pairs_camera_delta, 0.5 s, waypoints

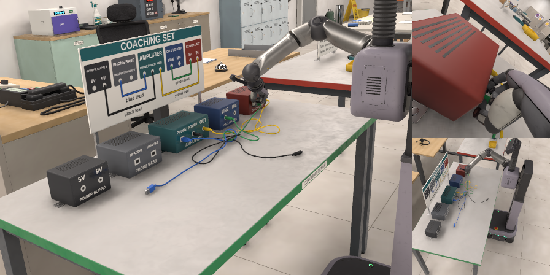R 202 -124 1853, -14 86 49, 67 -29 69, 0, tips 11 35 86, 15 50 92, 5 32 54, -8 34 52. Base. Camera 546, -6 -94 -34

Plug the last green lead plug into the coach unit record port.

position x=+3 y=+1 z=-2 rotation rx=+0.1 ry=-0.1 rz=-0.1 thumb thumb_x=+8 thumb_y=+21 thumb_z=-17 index index_x=+7 index_y=-28 index_z=-26 middle middle_x=+0 middle_y=+4 middle_z=+1 ring ring_x=+0 ring_y=+0 ring_z=+0 | base forward=+0 left=+0 turn_left=+0.0
